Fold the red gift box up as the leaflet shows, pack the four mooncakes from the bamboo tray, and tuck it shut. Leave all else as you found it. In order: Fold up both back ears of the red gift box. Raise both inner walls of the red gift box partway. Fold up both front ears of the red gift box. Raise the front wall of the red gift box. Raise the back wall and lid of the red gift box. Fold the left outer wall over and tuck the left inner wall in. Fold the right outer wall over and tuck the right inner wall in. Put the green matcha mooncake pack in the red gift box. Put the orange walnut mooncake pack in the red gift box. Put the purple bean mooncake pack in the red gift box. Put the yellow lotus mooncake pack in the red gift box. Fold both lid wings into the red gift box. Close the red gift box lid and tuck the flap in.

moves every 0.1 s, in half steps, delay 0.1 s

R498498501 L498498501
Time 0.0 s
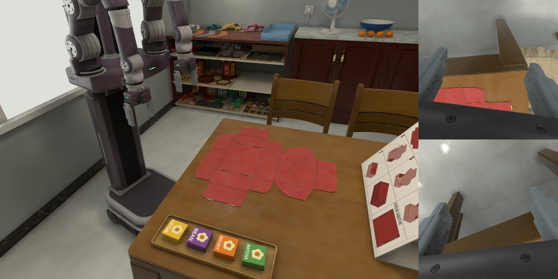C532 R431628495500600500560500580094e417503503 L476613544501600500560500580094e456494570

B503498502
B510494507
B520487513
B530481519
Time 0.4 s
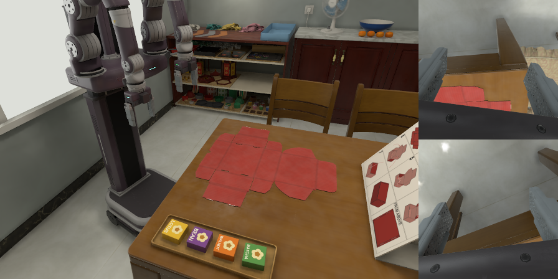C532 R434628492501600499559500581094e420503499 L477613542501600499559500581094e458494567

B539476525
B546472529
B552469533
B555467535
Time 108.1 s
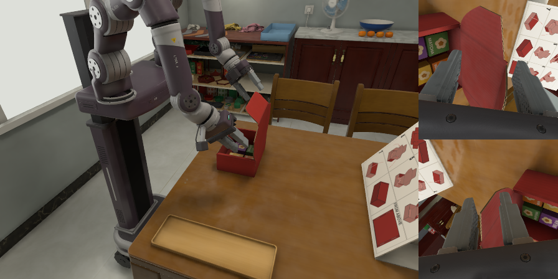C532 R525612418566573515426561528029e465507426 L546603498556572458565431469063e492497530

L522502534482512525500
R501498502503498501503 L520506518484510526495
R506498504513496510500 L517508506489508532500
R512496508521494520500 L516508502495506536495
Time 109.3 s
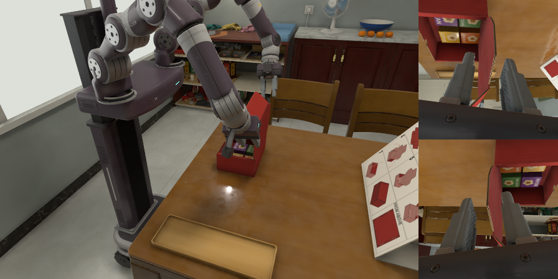C532 R533612422533579552408515535035e475514420 L561610503489580441593487465034e520510541

R507498506516498513500 L509506496495500519500
R501498502506500504500 L502500499498500505500
hold
hold
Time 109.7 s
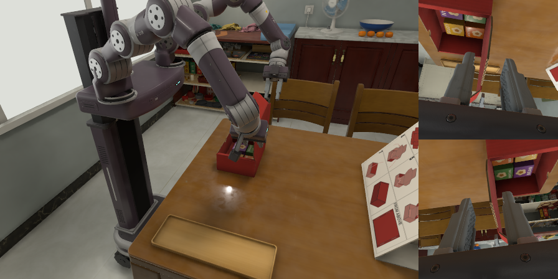C532 R534612423525576560406503535035e479520418 L563611502480577439593497464034e526518541

hold
hold
L498500501
hold
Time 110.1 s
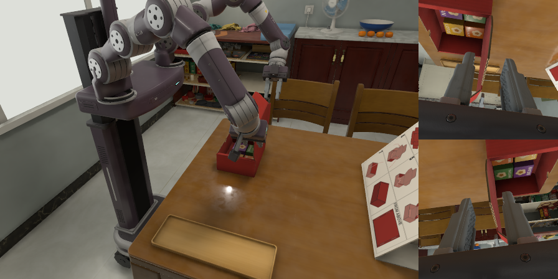C532 R534612423525576560406503535035e479520418 L563611502480577439593497465034e526518541

hold
hold
hold
R504518516500500500494 L492518486500500500496
R508536531500500500485 L488536470500500500486
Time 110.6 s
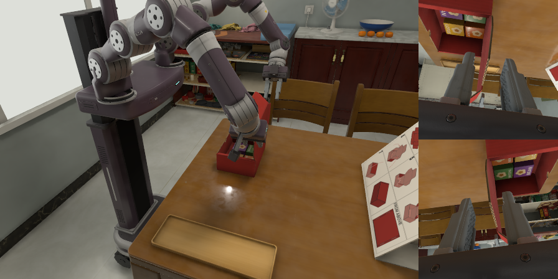C532 R534612423525576560406504535035e479520418 L563611502480577439593496465034e526518541

R512542534 L487542467
R510536530 L488536470
R505520517 L491522484
R500504506
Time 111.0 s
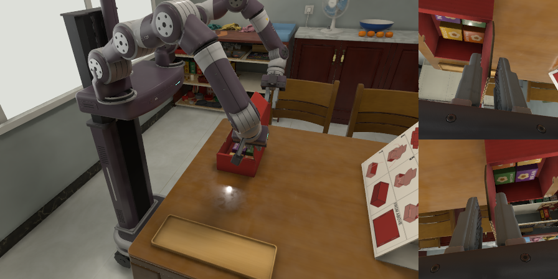C532 R537621430525576560406503535020e483525420 L561620495480577439593497464020e528523537

hold
R496498501500500500480 L498496501500500500480
hold
hold
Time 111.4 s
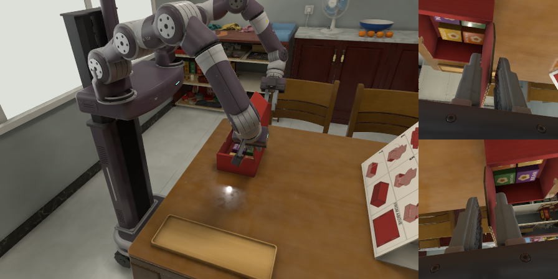C532 R537621430525576560406503535011e484525420 L561620495480577439593497464008e528523537

hold
R498498501500502500500 L498498501500498500500
R498498501498516501500 L497500499502484499500
R499498503496530501500 L497500499504468499500
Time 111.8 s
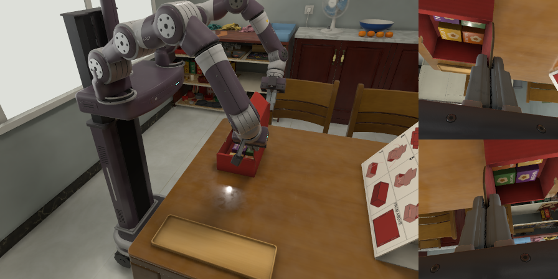C532 R537621430527576558408503539006e483524420 L561620495483577439595497469006e528522537

R500500504496538501500 L495500498504462499500
R500500506500538500500 L494500496502462499500
R500500506502538499500 L495500493498462501500
R501500508504538499500 L497500493496462500500
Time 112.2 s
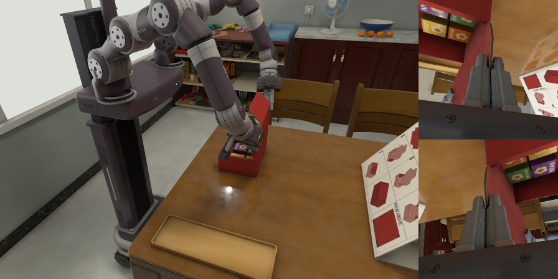C532 R537621430542577548423503563006e480519423 L560620494501577437600496497006e524517537

R504500509502538499500 L499500492497462499500
R506500510498538501500 L500502489500462500500
R509502511498538501500 L499502487502462499500
R512502513497538499500 L500504485502462499500
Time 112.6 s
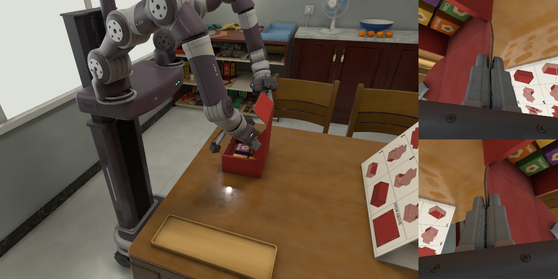C532 R538621431553576536441503581006e479516426 L561620493517576438598496522006e522514535

R513502510499536496500 L502504484499462498500
R513504510502536495500 L502504484497462497500
R513504510502538495500 L505506485497462497500
R513504510502538495500 L505506485497464497500
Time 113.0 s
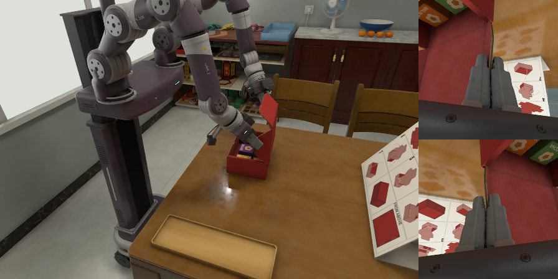C532 R541621433564574520466504594006e479514432 L562620490535575444587495548006e518513530

R517504510501536497500 L506506483497464499500
R522504511500536500500 L509506479499462498500
R522504511501538497500 L511506478499462498500
R522504511501538493500 L508506477496462495500
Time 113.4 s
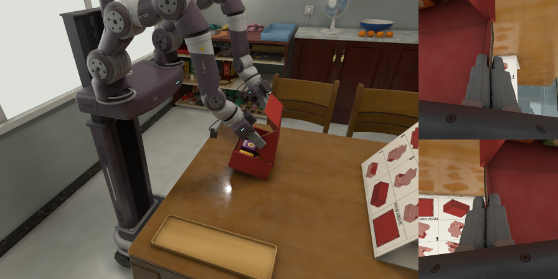C532 R545622435568573502493503600006e481515440 L564621487551573454570496571006e514513523

R522506511501536491500e509510527 L506508478493464492500e492516449
R521508509499536487500e523522542 L507510480492466490500e498512468
R521512509498534484500 L509514479490468487500e491534450
R517516510498532479500 L508518482489468483500e491542445
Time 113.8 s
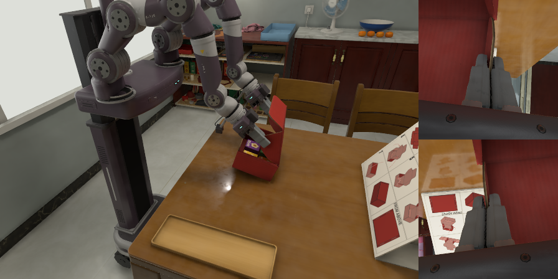C532 R549622436572567483521502598006e484517448 L565621483565567465549498587006e512516514

R508518510497524475500 L501520487489478478500e499552449
R499524507493514473500 L497528493488486475500
R492530507490504470500 L493534499486494471500
R490534506487498468500 L493538503487498468500
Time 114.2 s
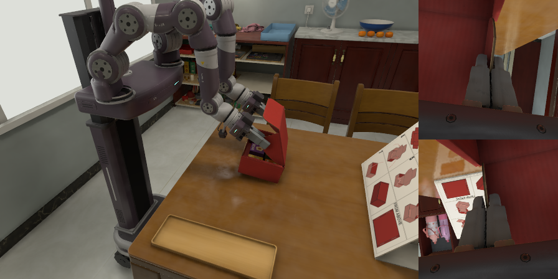C532 R549625438581550469536499593006e489527456 L564624481581550470535499593007e510525504

R489528504487496467500 L490534506488502466500
R485522506485496467500 L486528508491504467516
R487512505489496478500 L489518509496506480500
L492506507501506491509
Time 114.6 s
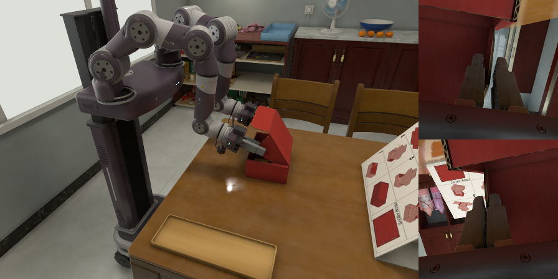C532 R547631438590527467534500594006e493545458 L562631482590528465537498593022e512545499

L484496509503506497500
L473490513506510498500
L460484518509514496500
L448482525509514496500
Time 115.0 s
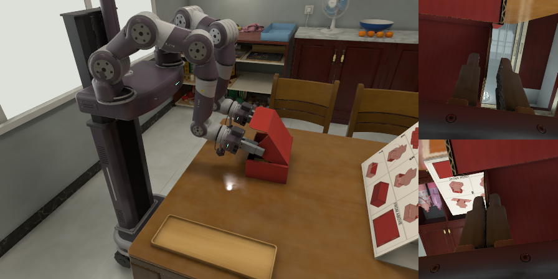C532 R547631439591526468533501594006e493548458 L558629484588526460542494590024e513547500

L448482525509514496500
L459482527510512498500
L489480537514504507500
L521474547518498519500
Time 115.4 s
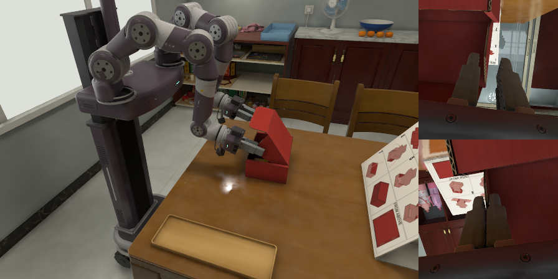C532 R547631439591526468533501594006e493548458 L549626490584529455550487585024e514545503

L536468552521496526500
L537464550524496527504
L530464531526502517500
L522466513530510505504
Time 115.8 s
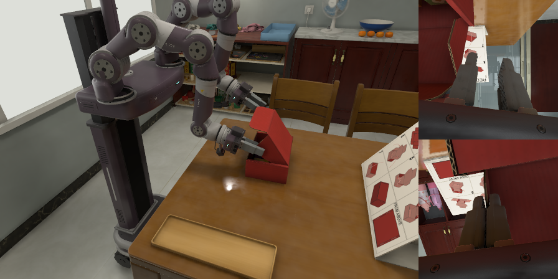C532 R547631439591526468533501594006e493548458 L556619500579550463551481584028e516525517

L517470500532516498500
L513470490533518495504
L512470487532520494500
L511470485531520492503
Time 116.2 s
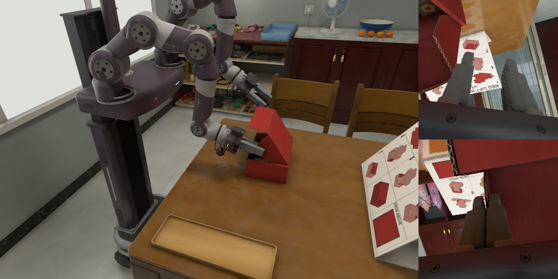C532 R547631439591526468533501594006e493548458 L560613500575557466560462570036e512513521

L510468483531520492500
L510468483529522493504
L510470483530522494500
L513470484530522494503
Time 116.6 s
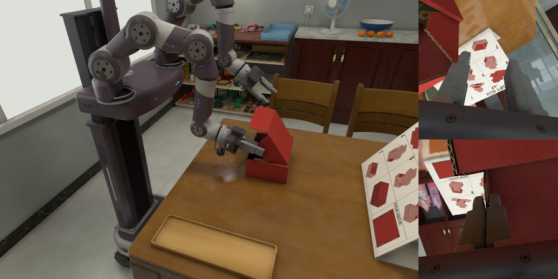C532 R547631439591526468533501594006e493548458 L563606496573560468567444549043e506506521

L510468483529522493500
L510468483529522493504
L510470483530522494500
L511470485530522494503
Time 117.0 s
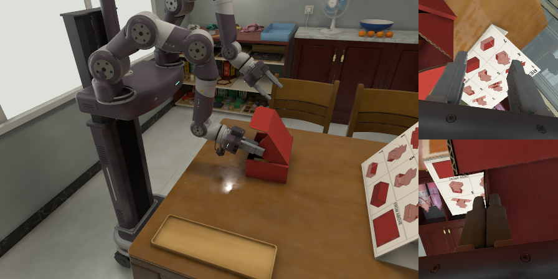C532 R547631439591526468533501594006e493548458 L566600492571563470570432523050e502500522

L509472484529524493500
L508474482529524493504
L503478481528524495500
L500480478526524496500
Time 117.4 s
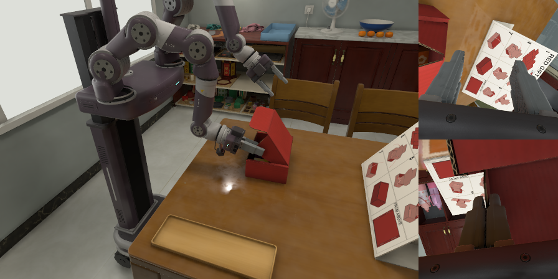C532 R547631439591526468533501594006e493548458 L568594488569567473567427491057e497496522

L494480468522518495500
L484484455516512496500
L470496441510506498500
L458508433
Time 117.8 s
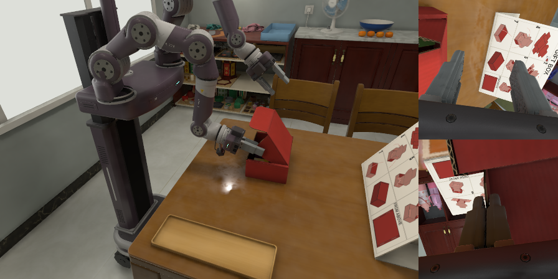C532 R547631439591526468533501594006e493548458 L565591479568569474564427475057e494495518

L455510436
L465508450
L481504473
L493500492
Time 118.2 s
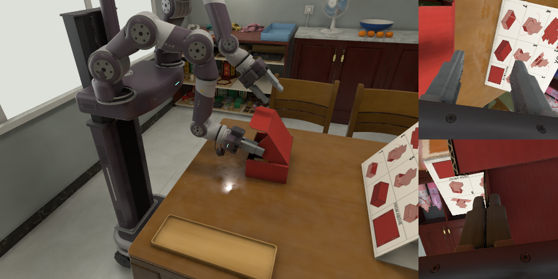C532 R547631439591526468533501594006e493548458 L558594468568569475564427475057e491497512

hold
hold
L488520503497498499500
L477540503497496499500
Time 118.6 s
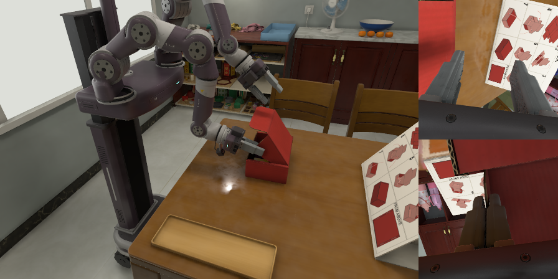C532 R547631439591526468533501594006e493548458 L557595468568568475564427476057e491498510

L475546503502496506500
R498498501500500500516 L481544506505498513500
R499498498500498500500 L489544504505500517500
R498498494498496501518 L497542503505500517500
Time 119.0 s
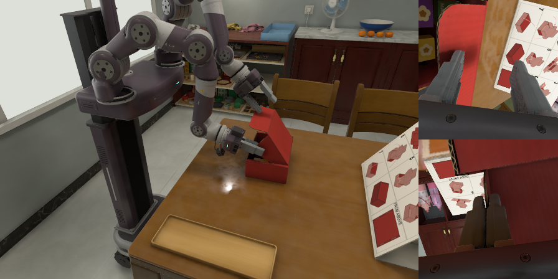C532 R547631439591526468533501594019e493548458 L553604468565573477569431476057e493501507

R486494497496492501500 L498526501
R472490505494488502500 L498508501501500504500
R455484512490486502500
R444480516490486502500
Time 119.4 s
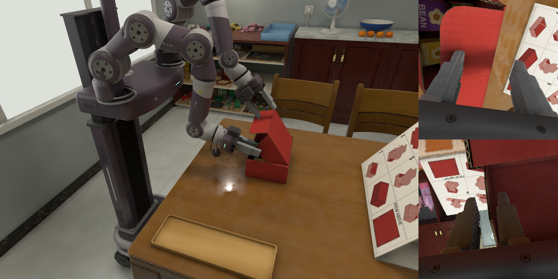C532 R543630439593527474526505596024e492547455 L553609468560577479573437475057e495504505

R441482515491486504500 L496500501
R452486509494490502493 L496502501
R473494496509498505500 L496504501
R493500483523504510494 L497504503501500502500
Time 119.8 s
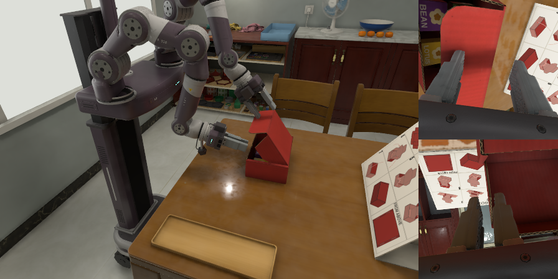C532 R532627441594528480518509598017e490544452 L553609468560577479573437475057e495504505

R502504478530506511500 L495504504
R502506478533508513497 L494504502
R502506478533510513500 L494504502
R503504480530510511494
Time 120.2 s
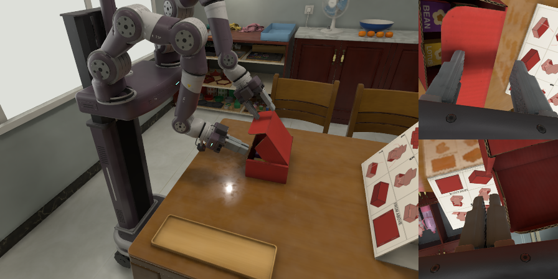C532 R532629436589542483524486596006e487536443 L552610469559578479574437474057e495505505

R506506483530510511500 L497502503
R512510487528510510500 L495504504501500502500
R527520498517506506500 L495504504
R540530508 L497504503
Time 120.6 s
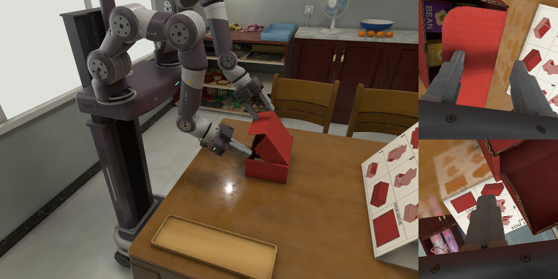C532 R536632433585550487532470590000e487534440 L552611469558578479574438474057e496505505

R542532513 L497504503
R536530514 L497504503
R519524510 L494504502
R502522506 L496506501501500502500
